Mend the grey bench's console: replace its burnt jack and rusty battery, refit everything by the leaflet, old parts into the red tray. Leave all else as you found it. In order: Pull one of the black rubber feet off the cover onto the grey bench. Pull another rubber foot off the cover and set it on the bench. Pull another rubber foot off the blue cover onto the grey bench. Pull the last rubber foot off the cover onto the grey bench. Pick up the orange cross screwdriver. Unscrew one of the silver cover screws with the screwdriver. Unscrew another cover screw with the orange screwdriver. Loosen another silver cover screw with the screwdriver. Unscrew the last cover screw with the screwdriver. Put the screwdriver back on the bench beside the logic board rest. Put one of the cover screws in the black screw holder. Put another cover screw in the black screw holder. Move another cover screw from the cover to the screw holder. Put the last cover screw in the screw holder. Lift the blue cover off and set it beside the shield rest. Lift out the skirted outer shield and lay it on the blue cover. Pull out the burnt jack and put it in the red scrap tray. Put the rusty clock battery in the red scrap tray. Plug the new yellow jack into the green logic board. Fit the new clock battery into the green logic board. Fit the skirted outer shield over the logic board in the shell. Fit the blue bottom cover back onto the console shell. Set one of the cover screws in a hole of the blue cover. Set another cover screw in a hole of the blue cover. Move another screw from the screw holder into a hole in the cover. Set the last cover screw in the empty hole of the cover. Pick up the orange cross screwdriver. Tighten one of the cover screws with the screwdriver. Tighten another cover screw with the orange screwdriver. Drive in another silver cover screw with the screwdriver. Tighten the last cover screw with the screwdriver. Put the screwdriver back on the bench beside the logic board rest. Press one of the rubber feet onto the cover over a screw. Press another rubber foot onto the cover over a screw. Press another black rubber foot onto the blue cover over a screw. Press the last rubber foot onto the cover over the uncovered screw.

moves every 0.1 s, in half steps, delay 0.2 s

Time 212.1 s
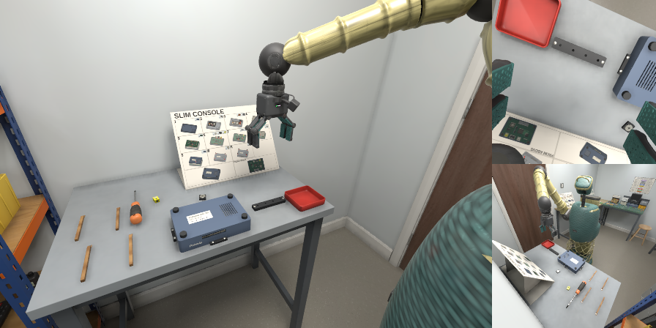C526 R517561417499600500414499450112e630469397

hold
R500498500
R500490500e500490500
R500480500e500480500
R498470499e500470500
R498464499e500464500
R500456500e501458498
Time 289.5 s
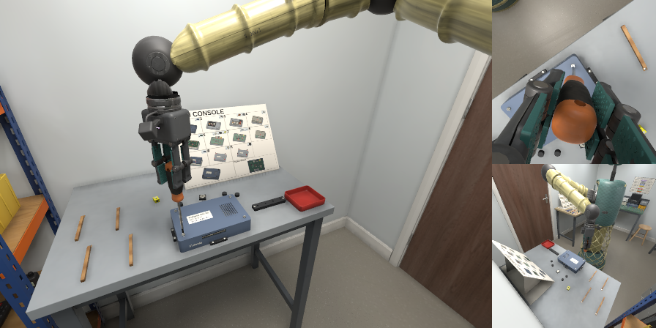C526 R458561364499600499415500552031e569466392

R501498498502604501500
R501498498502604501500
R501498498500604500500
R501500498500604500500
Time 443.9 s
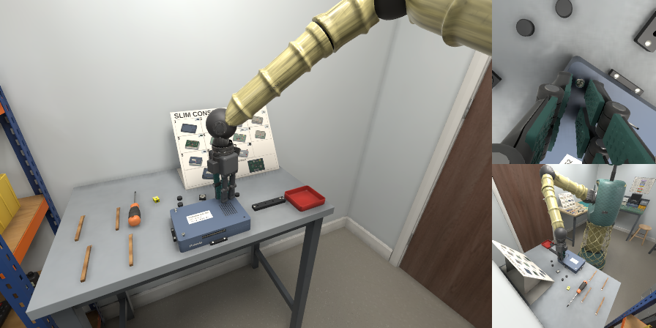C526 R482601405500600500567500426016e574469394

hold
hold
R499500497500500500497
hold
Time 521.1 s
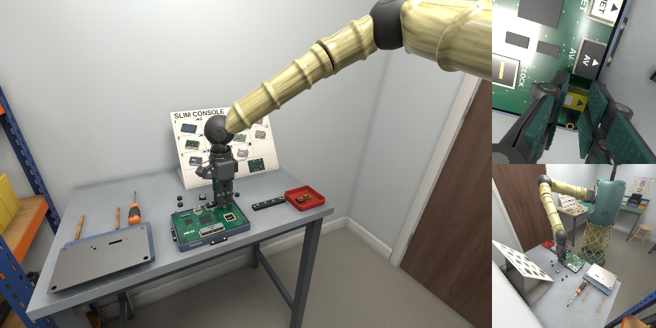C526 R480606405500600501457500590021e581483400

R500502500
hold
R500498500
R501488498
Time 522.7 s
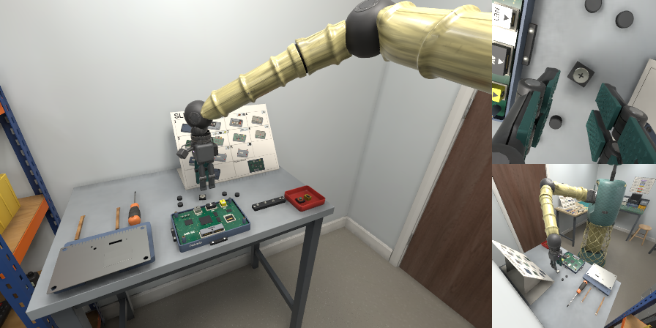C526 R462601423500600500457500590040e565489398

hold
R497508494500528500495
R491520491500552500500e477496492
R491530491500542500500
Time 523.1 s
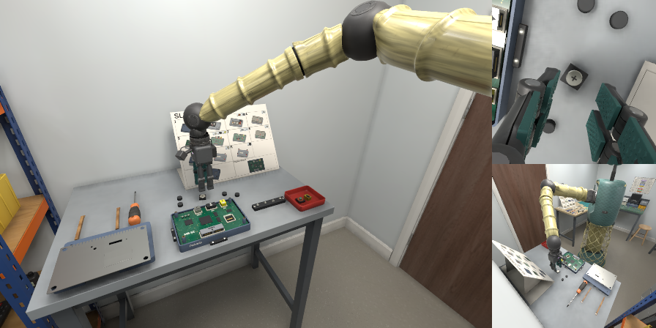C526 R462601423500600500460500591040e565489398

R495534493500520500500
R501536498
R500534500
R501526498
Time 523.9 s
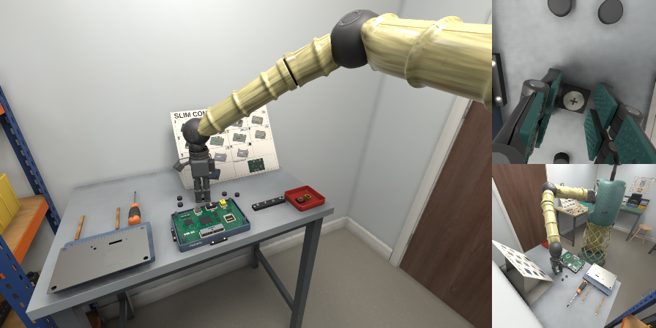C526 R460612422500600500484500599035e560493397

R501498498
R501492498
hold
R498494499
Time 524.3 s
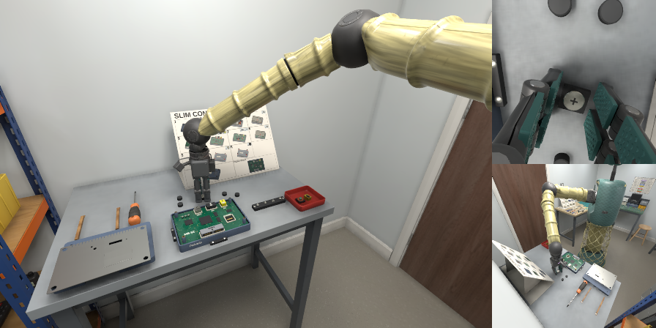C526 R460612422500600500484500599035e560493397

R498498499500500500465
hold
hold
hold
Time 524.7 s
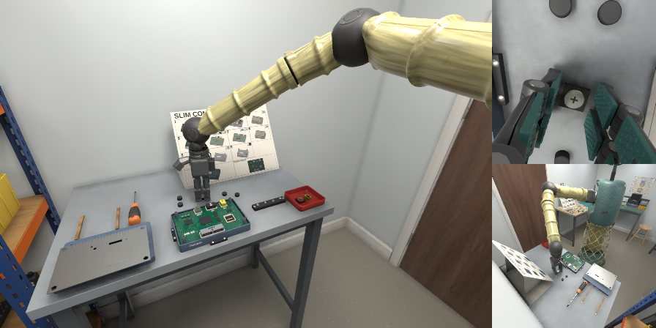C526 R460611422500600500484500599032e560492397

R501498498
R500492500
R500486500
R500488500
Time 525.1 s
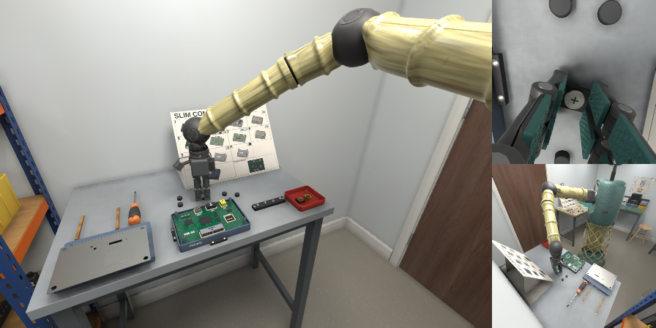C526 R460611421500600500484500599025e561492397

R499494497
hold
hold
R500478500
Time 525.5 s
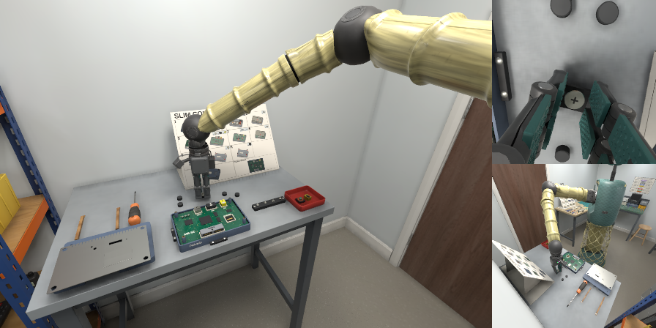C526 R460609421500600500484500599025e561491397

R503454499
R510432490500496500500
R523428474500490500500
R550444448498484499500
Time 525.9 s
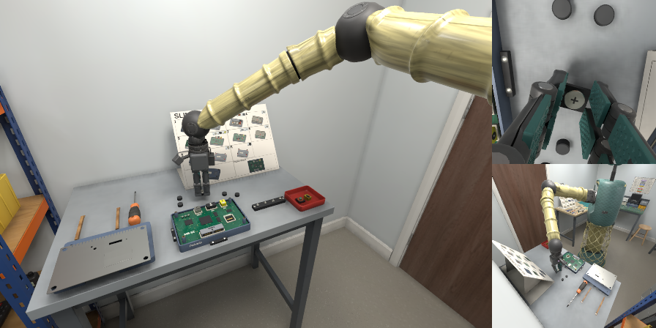C526 R461603421500600500484500599025e564486397

R574470424498480499500
R587492413498480499500
R585502412499482497500
R577512419499484497500
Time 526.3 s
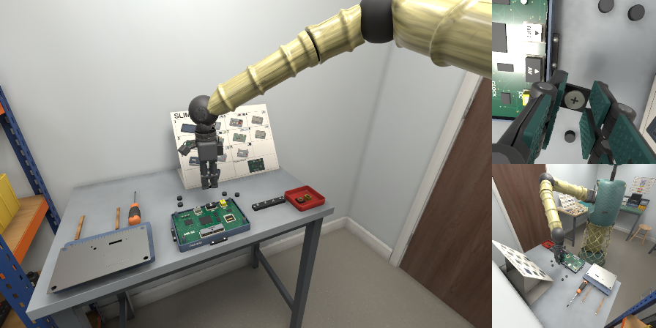C526 R473593409499600501472499596025e580477398

R566520431498484499500e545488501
R551530448498486499500e526498502
R532534465498490499500
R517524482
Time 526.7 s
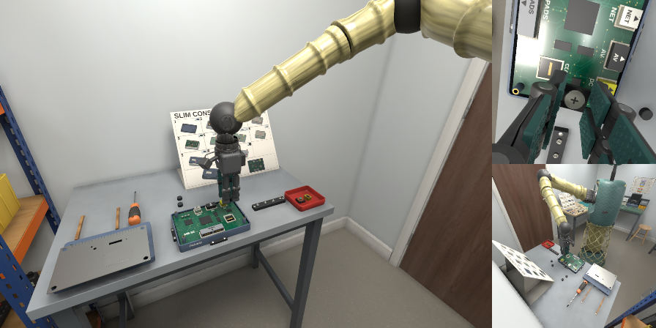C526 R488596393499600501460499592025e590474399

hold
hold
hold
R488506493
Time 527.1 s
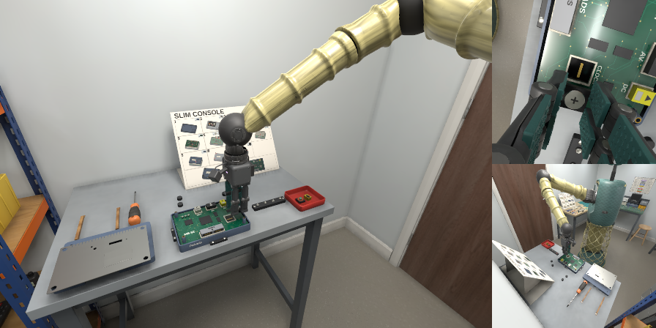C526 R492600390500600500457500591025e590475399

R474512489
R473516488
R481516490500498500500
R492516494
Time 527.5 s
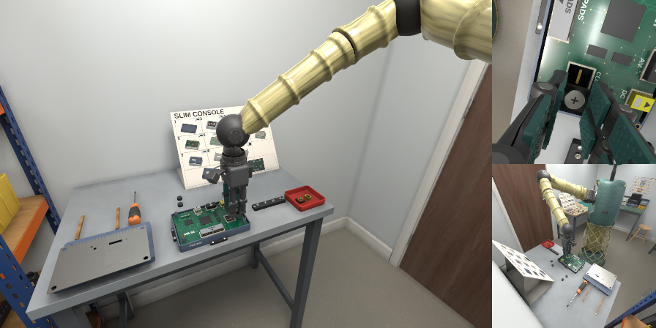C526 R488602388500600500458500591025e585476399

R498514499
R500512500
R500510500
R501506498
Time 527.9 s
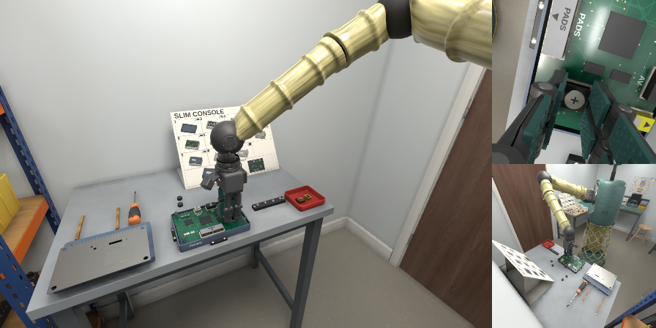C526 R487606388500600500457500590025e583478399

hold
hold
R500512500
R500518500
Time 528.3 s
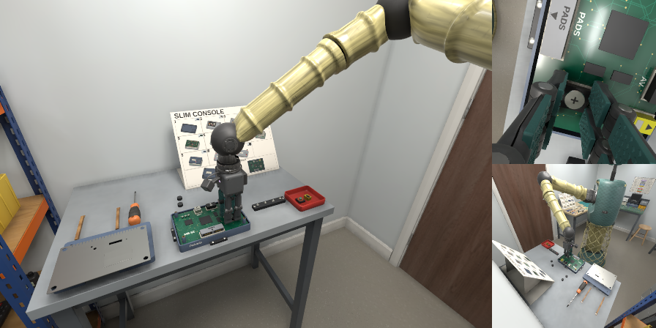C526 R487606387500600500457500590025e583478399

R500522500
R500528500
hold
R500530500
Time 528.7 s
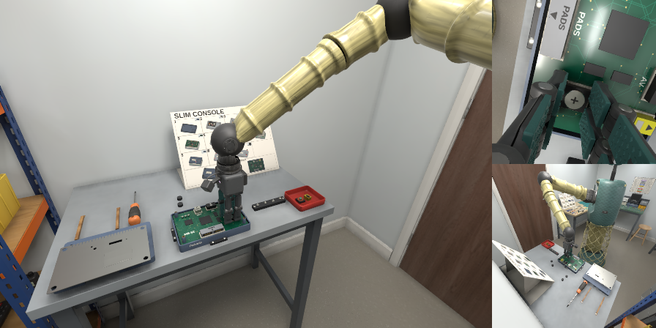C526 R487606387500600500457500590025e582478399

hold
R498530499
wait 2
R498518499
R498510499
R498504499
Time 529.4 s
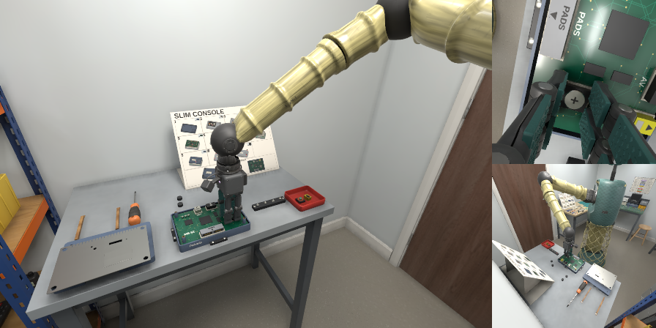C526 R487606387500600500457500590025e582478399

R500498500
R500496500500500500500
R498494499
R499494497
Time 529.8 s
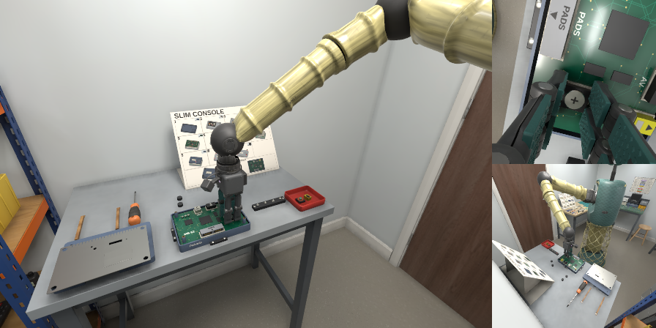C526 R487606388500600500457500590025e583478399

hold
hold
hold
R500504500
R500508500500500500510
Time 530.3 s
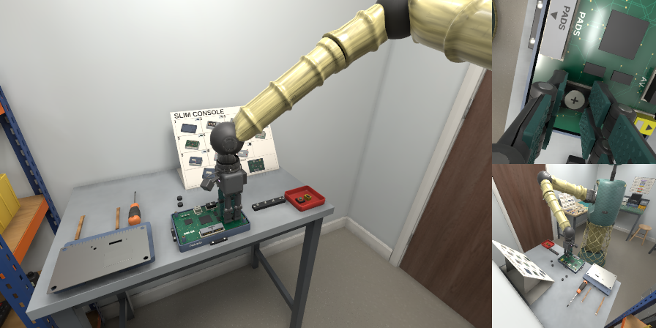C526 R487606387500600500457500590025e583477399

R500506500500500500509
hold
hold
R499498497
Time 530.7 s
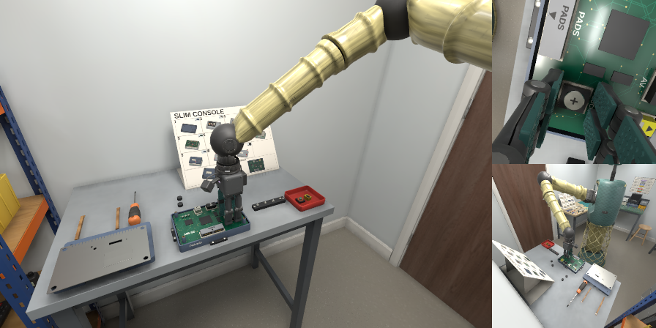C526 R487607388500600500457500590034e582478399

R499488497
R499476497
R500462500
R497454494500500500488
R483456468
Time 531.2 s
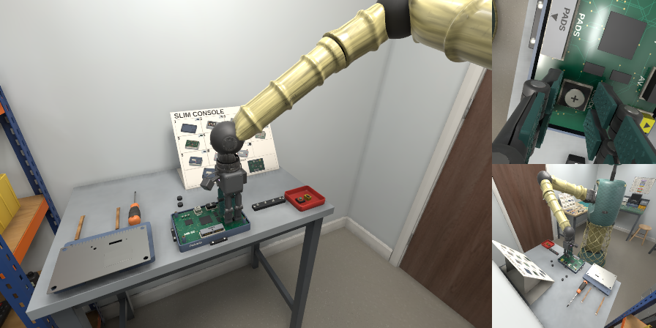C526 R487604387500600500457500590034e583477399

R466462441
R447474420
R434484411502500501500
R427492411507500504500
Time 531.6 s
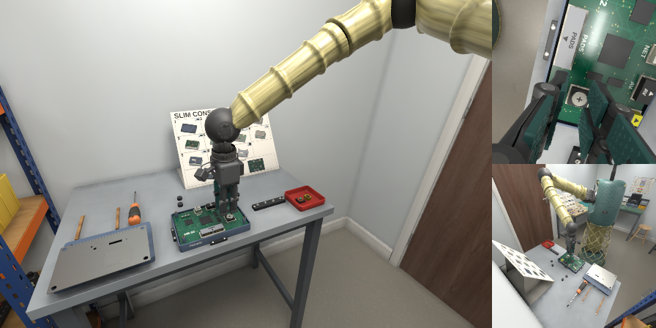C526 R483595381500600500457500590022e582472397

R422494413512500507500
R415498416518502509500
R412500424524500510500
R407502428527500512500
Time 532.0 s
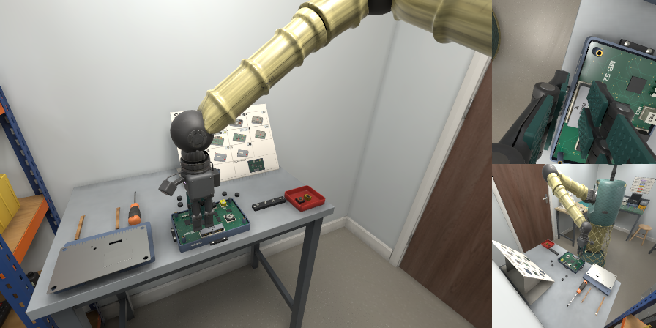C526 R466593360497600507457493590022e556464387

R405504431526500514500
R405508436528500515500
R405510440528500515500
R410512448528500515500
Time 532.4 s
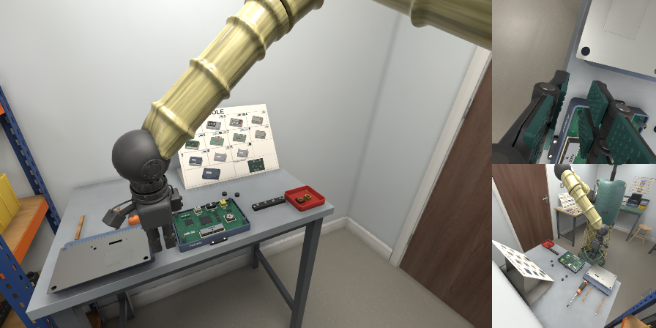C526 R446594345488596526459472587022e529460369

R419516457528498515500
R438524472527498514500
R457528484523500512500
R479520493514500508500
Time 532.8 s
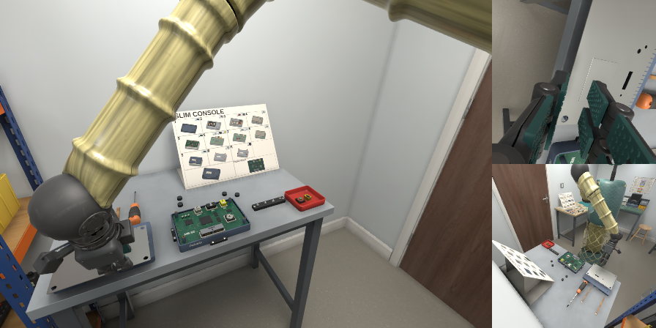C526 R427597334479587545463450579022e509462351

hold
R501498503
hold
hold
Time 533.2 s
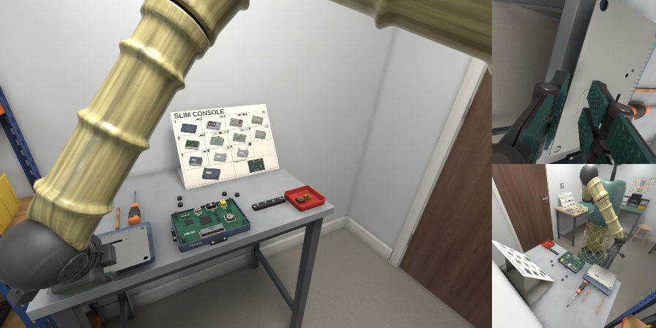C526 R423600333475582552465442574022e504464347

hold
R501500498
hold
hold
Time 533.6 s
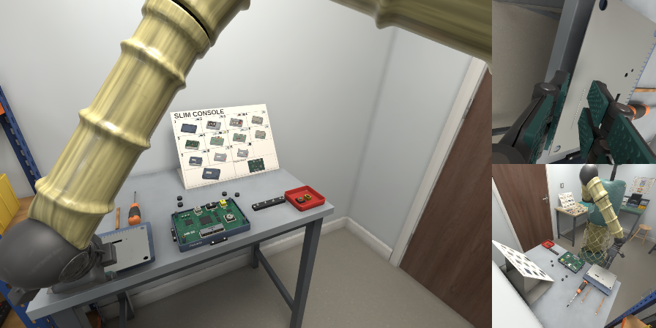C526 R423600333475582552465442574022e504464347

R500500500
hold
hold
R501506494522500509500
R503510490546498520494e438514417
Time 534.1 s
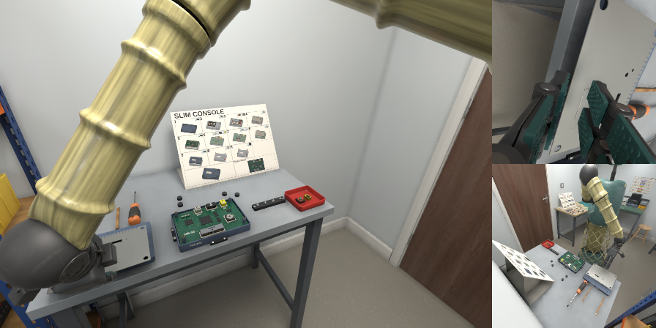C526 R423600333475582552465442574022e504464347

R502516483558498527500
R503516486559498529500e425562410
R502518492554498526500e443588454
R499516502545500522500e464598492
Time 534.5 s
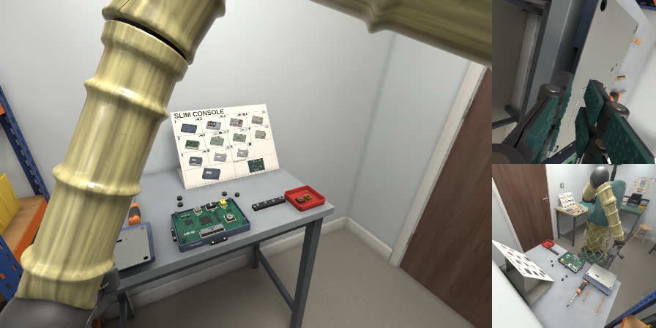C526 R424603330465557574475418551016e494467333

R495512509533500515500e479578505
R493508510519500510500e491550509
R493506512511500506500e499534515
R493506517e506524523
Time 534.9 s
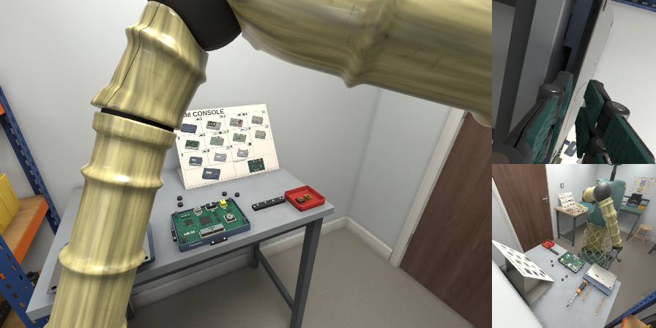C526 R423606332458528587488404525016e485487329

R494504520e508512523
R494502515
R496498507
R498492504
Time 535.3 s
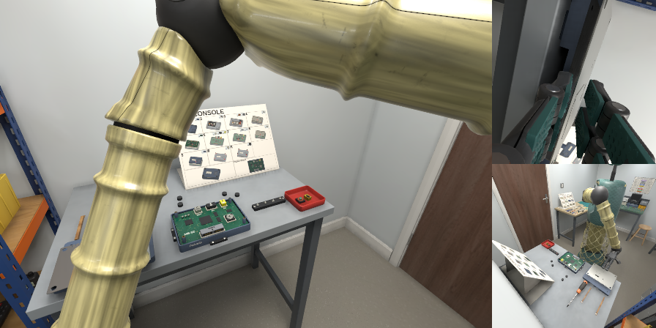C526 R422607335458526587489403523016e486490333

R500484504
R499478506
R497474505
R497478505500500500496
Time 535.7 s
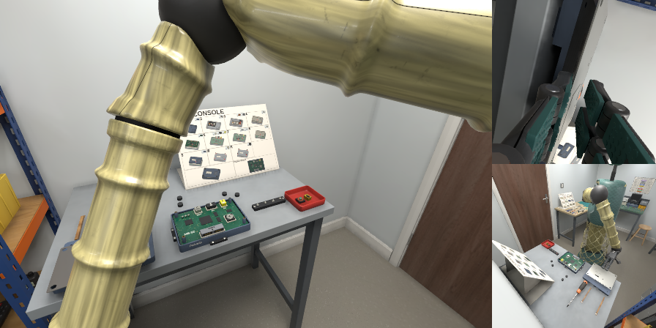C526 R421604336458526587489403523016e487488334

R498486504
R499494502500500500488
hold
R498502499
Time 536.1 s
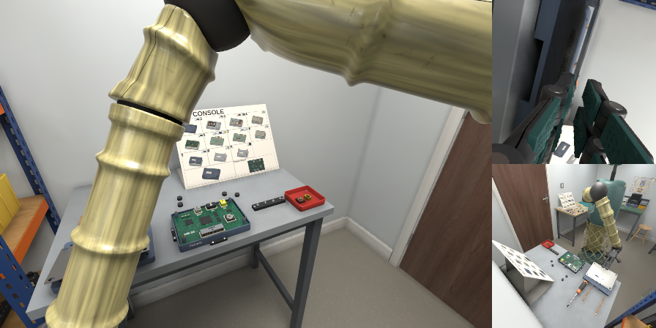C526 R421601337458526587489403523001e488485334

R499506497
R501506498
hold
hold
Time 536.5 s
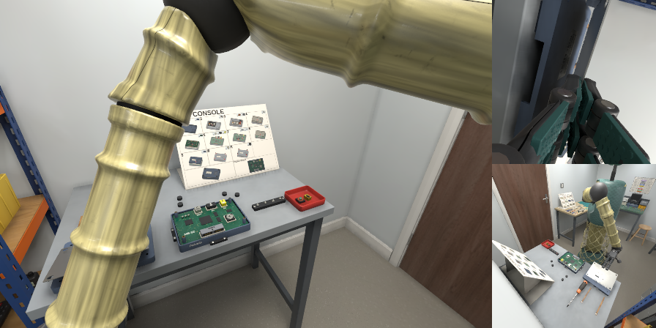C526 R421602337458525587489403523001e488486334

R500498500
R500492500
R500484500
R500478500
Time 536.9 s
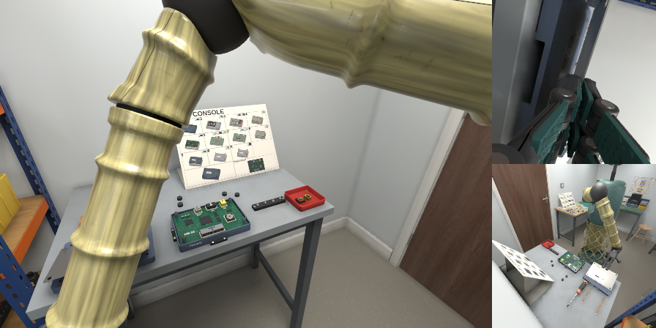C526 R421601337458526587489403523001e488485334

R500470500
R501466498
R501476498
hold
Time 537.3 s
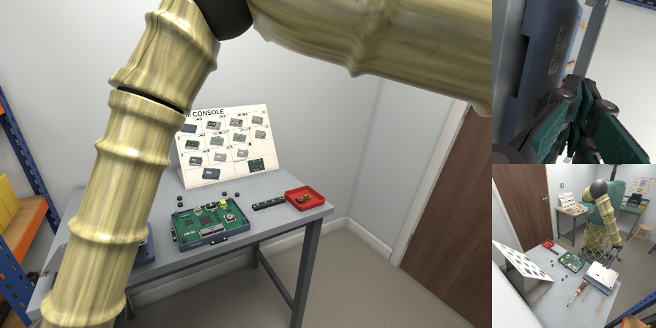C526 R421596337458526587488404524001e490480335

hold
hold
R522496514
R546492529
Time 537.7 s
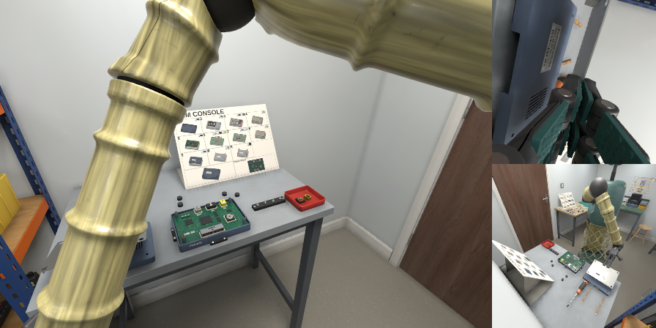C526 R421595337458526587489403524001e490480335

R568492543
R581494548
R592496553
R596496558
